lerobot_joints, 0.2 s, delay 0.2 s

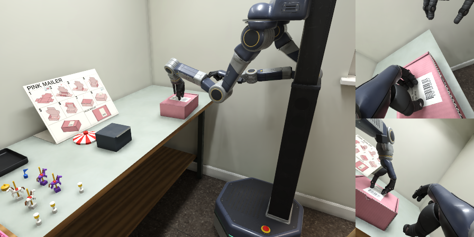R joints 3 -41 -17 120 -116 -5 106, 386 -110 935, 71 8 -70, 70 7 71, 67, tips 15 6 124, 24 88 125, 6 88 125, -10 40 66, -21 39 59. L joints -14 35 8 69 30 -89 -65, 533 30 873, 1 -1 -100, -27 96 -1, 37, tips 15 -21 124, 21 -73 125, 4 -73 125, -12 -73 122, -28 -75 109. Torso joints 623. Base. Camera -130 1199 1324, 46 -79 -41, -87 -50 -2
{"right_j1.pos": 3.5, "right_j2.pos": -41.0, "right_j3.pos": -16.9, "right_j4.pos": 120.3, "right_j5.pos": -116.3, "right_j6.pos": -5.4, "right_j7.pos": 106.1, "right_grip.pos": 69, "right_thumb_x.pos": 14.8, "right_thumb_y.pos": 6.1, "right_thumb_z.pos": 124.4, "right_index_x.pos": 23.5, "right_index_y.pos": 87.5, "right_index_z.pos": 125.4, "right_middle_x.pos": 5.9, "right_middle_y.pos": 87.7, "right_middle_z.pos": 124.9, "right_ring_x.pos": -9.5, "right_ring_y.pos": 40.2, "right_ring_z.pos": 66.1, "right_little_x.pos": -21.0, "right_little_y.pos": 38.9, "right_little_z.pos": 59.3, "left_j1.pos": -13.5, "left_j2.pos": 35.1, "left_j3.pos": 8.3, "left_j4.pos": 69.5, "left_j5.pos": 29.5, "left_j6.pos": -88.8, "left_j7.pos": -64.7, "left_grip.pos": 38, "left_thumb_x.pos": 15.4, "left_thumb_y.pos": -21.3, "left_thumb_z.pos": 124.2, "left_index_x.pos": 21.2, "left_index_y.pos": -72.9, "left_index_z.pos": 125.4, "left_middle_x.pos": 4.2, "left_middle_y.pos": -73.1, "left_middle_z.pos": 124.9, "left_ring_x.pos": -12.3, "left_ring_y.pos": -72.8, "left_ring_z.pos": 122.0, "left_little_x.pos": -27.6, "left_little_y.pos": -75.2, "left_little_z.pos": 109.2, "t1.pos": 622.5, "forward.pos": 0.0, "left.pos": 0.0, "turn_left.pos": 0.0}

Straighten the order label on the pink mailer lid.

{"right_j1.pos": 3.1, "right_j2.pos": -41.0, "right_j3.pos": -16.8, "right_j4.pos": 120.3, "right_j5.pos": -116.4, "right_j6.pos": -5.8, "right_j7.pos": 106.2, "right_grip.pos": 70, "right_thumb_x.pos": 14.9, "right_thumb_y.pos": 5.8, "right_thumb_z.pos": 124.3, "right_index_x.pos": 23.5, "right_index_y.pos": 87.8, "right_index_z.pos": 125.3, "right_middle_x.pos": 5.9, "right_middle_y.pos": 88.0, "right_middle_z.pos": 124.9, "right_ring_x.pos": -9.6, "right_ring_y.pos": 40.2, "right_ring_z.pos": 65.8, "right_little_x.pos": -21.6, "right_little_y.pos": 38.8, "right_little_z.pos": 59.3, "left_j1.pos": -13.8, "left_j2.pos": 35.1, "left_j3.pos": 8.1, "left_j4.pos": 71.1, "left_j5.pos": 29.2, "left_j6.pos": -90.2, "left_j7.pos": -63.4, "left_grip.pos": 39, "left_thumb_x.pos": 14.8, "left_thumb_y.pos": -20.4, "left_thumb_z.pos": 124.3, "left_index_x.pos": 21.8, "left_index_y.pos": -72.7, "left_index_z.pos": 126.2, "left_middle_x.pos": 4.1, "left_middle_y.pos": -73.2, "left_middle_z.pos": 125.6, "left_ring_x.pos": -12.3, "left_ring_y.pos": -72.0, "left_ring_z.pos": 122.0, "left_little_x.pos": -28.0, "left_little_y.pos": -74.8, "left_little_z.pos": 109.3, "t1.pos": 622.0, "forward.pos": 0.0, "left.pos": 0.2, "turn_left.pos": 0.0}
